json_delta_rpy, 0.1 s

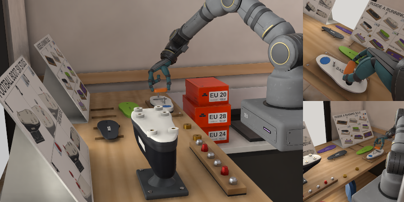R 396 -327 74, -3 42 -91, 100 7 0, 32, tips 13 8 105, 13 67 105, 5 38 53. Base. Camera 667 1180 396, -15 -96 -23, -99 16 -3

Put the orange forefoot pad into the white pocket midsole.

{"arm": {"position": {"x": 0.6, "y": -1.6, "z": -0.4}, "rotation": {"roll": 0.5, "pitch": -0.2, "yaw": -0.3}, "grip": 0.20}}
